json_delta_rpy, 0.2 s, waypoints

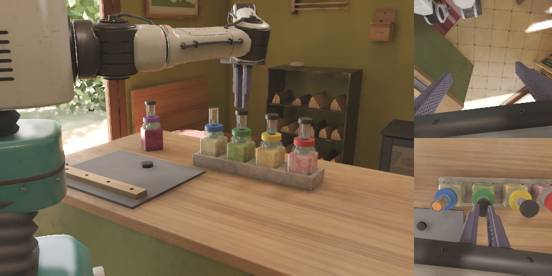R 398 -655 212, 0 0 -100, -86 -50 0, 16. L 316 197 289, 0 0 -100, 0 100 0, 128. Base. Camera -701 -144 439, 91 -33 -27, -34 -94 0

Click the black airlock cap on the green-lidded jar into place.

{"right": {"position": {"x": -0.1, "y": 0.0, "z": -16.4}, "rotation": {"roll": 0.0, "pitch": 0.1, "yaw": 0.0}}}
